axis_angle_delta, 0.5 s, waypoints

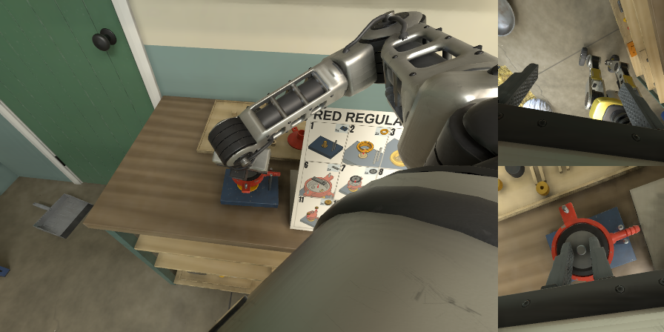R 369 -277 910, 29 -40 -87, -81 -59 0, 23. L 292 278 1247, 0 0 -100, 0 -100 0, 110. Base. Head -41 51. Camera 98 -50 1342, 48 -41 -77, -65 -76 0

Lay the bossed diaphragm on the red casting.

right position: 0.0 0.0 1.6; rotation: 0.38 -0.06 0.92 0.2; gripper: 3.5
base: 0.0 0.0 0.0
